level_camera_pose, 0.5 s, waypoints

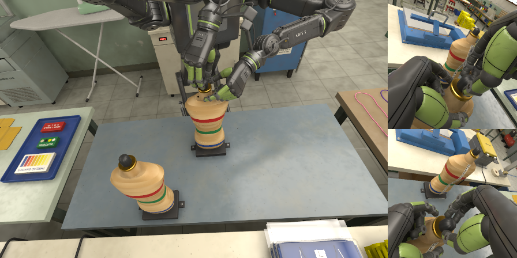R -13 372 471, -1 100 0, -58 -1 -81, 19, tips 15 31 123, 24 65 125, 6 64 125, -10 42 56, -22 42 51. L -3 412 472, -89 45 6, 6 0 100, 36, tips 15 -11 124, 15 -82 126, 6 -43 74, -10 -40 66, -21 -39 60. Base. Camera 738, -9 78 61, 99 11 0
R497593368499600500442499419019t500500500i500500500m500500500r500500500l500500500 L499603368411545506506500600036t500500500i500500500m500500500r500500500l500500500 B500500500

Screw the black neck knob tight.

R497593367499600499432499427004t502512497i499493498m500494497r500501499l501499501 L499603368411545506506500600037m500500499
